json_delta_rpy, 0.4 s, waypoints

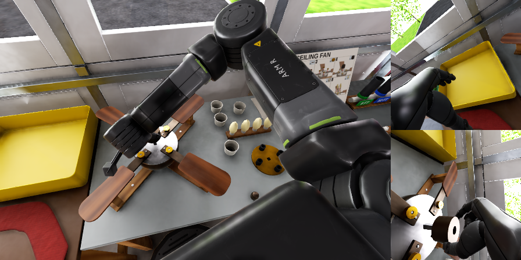R 443 -65 188, 22 -54 -81, 93 36 1, 33, tips 17 12 124, 16 75 125, 7 45 63, -10 43 56, -22 42 51. L 447 352 325, 0 0 -100, -100 0 0, 96, tips 15 12 123, 21 -106 124, 4 -106 125, -13 -107 122, -28 -104 102. Base. Head -28 52. Camera 61 -33 643, 54 -29 -79, -47 -88 0

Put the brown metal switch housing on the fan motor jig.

{"right": {"position": {"x": 0.0, "y": 0.0, "z": -10.0}, "rotation": {"roll": -0.5, "pitch": 0.4, "yaw": -0.5}, "grip": 0.19, "thumb": {"thumb_x": 1.8, "thumb_y": 30.3, "thumb_z": -6.1}, "index": {"index_x": 3.1, "index_y": -29.7, "index_z": -8.3}, "middle": {"middle_x": 0.0, "middle_y": 0.1, "middle_z": 0.0}, "ring": {"ring_x": -0.1, "ring_y": 0.3, "ring_z": -0.2}, "little": {"little_x": 0.6, "little_y": -1.0, "little_z": 0.6}}, "left": {"position": {"x": -0.2, "y": 0.6, "z": 0.0}, "rotation": {"roll": 0.1, "pitch": 0.0, "yaw": 0.0}}, "base": {"forward": -0.2, "left": -0.1, "turn_left": 0.0}, "head": {"pan": 0.1, "tilt": -0.1}}
